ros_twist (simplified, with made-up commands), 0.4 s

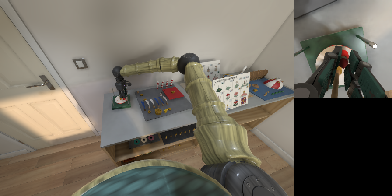R 831 -68 905, -1 -1 -100, -77 64 0, 17. Base. Head -21 42. Camera 128 -30 1489, 69 -26 -68, -35 -94 0

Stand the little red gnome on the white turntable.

twist: {linear: {x: 0.000, y: -0.001, z: -0.025}, angular: {x: 0.00, y: 0.00, z: 0.00}}
gripper: {position: 0.013}
cmd_vel: {linear: {x: 0.000, y: 0.000}, angular: {z: 0.000}}
head: {pan: 0.00, tilt: 0.00}
